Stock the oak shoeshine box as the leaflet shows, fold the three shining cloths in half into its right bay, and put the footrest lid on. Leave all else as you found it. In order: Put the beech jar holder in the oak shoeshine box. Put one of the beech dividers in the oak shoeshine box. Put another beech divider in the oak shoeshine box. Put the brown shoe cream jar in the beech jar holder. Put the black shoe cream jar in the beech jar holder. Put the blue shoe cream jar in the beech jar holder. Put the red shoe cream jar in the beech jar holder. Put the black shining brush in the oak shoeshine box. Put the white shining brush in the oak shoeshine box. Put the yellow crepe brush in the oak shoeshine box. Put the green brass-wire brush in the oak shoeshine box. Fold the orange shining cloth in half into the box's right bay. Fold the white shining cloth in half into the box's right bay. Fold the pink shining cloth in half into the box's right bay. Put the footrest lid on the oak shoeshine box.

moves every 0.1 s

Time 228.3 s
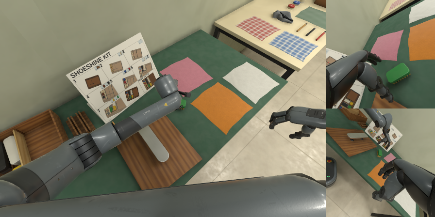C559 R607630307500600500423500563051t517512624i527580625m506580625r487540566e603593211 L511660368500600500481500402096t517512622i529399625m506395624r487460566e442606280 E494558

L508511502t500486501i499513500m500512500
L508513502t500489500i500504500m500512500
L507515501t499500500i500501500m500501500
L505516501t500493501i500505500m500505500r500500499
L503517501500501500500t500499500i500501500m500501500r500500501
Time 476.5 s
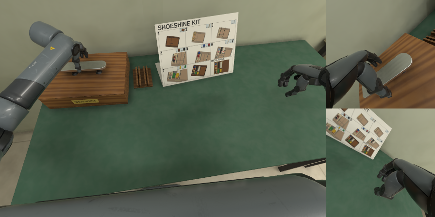C559 R613614342500600500499500600029t517524623i526570624m506569624r487540567e611593233 L405624391493600497506497400085t516504623i528403624m506402624r483403621e396583279 E494558

L500477483
L499481471
L498484460
L496487451
L496491448
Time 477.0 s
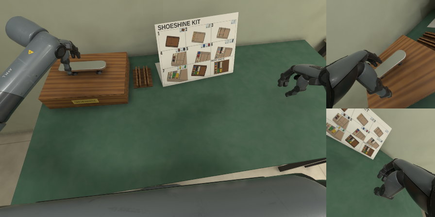C559 R613614342500600500499500600029t517524623i526570624m506569624r487540567e611593233 L404614374493600497506497400085t516504623i528403624m506402624r483403621e386583265 E494558

L496494449
L497498452
L497500455500499499500
L496502457e489493456
L496503457500499498500
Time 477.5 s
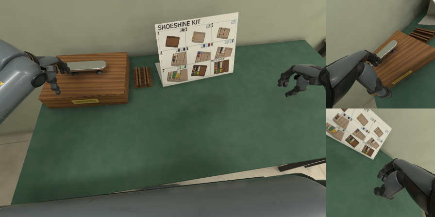C559 R613614342500600500499500600029t517524623i526570624m506569624r487540567e611593233 L402613349494600498507498400085t516504623i528403624m506402624r483403621e378582241 E494558

L495505457499499498500
L495506457500498498500
L495508457
L495510457500499498500
L494512458
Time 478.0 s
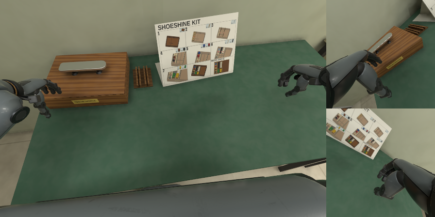C559 R613614342500600500499500600029t517524623i526570624m506569624r487540567e611593233 L400616325498600499510499400085t516504623i528403624m506402624r483403621e379581215 E494558

L494512462500499499500
L495511469500498499500
L496510476
L498507485499500499500
hold
